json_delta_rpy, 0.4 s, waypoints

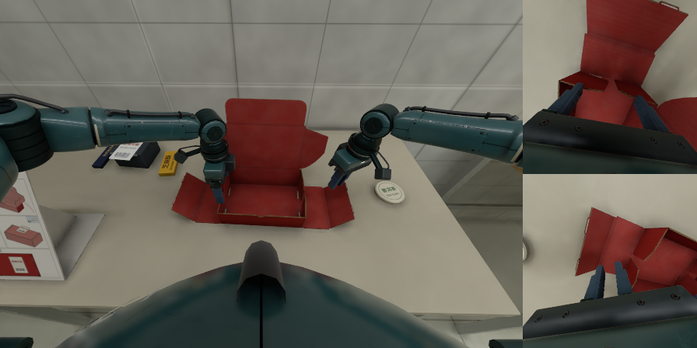R 484 -214 115, 1 17 -98, -50 85 15, 19. L 493 114 91, -1 0 -100, 100 -2 -1, 92. Base. Head 0 48. Camera 107 0 570, 67 0 -74, 0 -100 0

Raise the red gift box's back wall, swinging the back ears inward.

{"right": {"position": {"x": -4.5, "y": -63.1, "z": -17.0}, "rotation": {"roll": 8.6, "pitch": 9.5, "yaw": -27.7}, "grip": 0.00}, "left": {"position": {"x": -1.6, "y": 0.7, "z": -6.1}, "rotation": {"roll": 0.2, "pitch": -0.3, "yaw": -0.1}, "grip": 0.83}, "base": {"forward": 0.0, "left": 0.1, "turn_left": 0.1}}
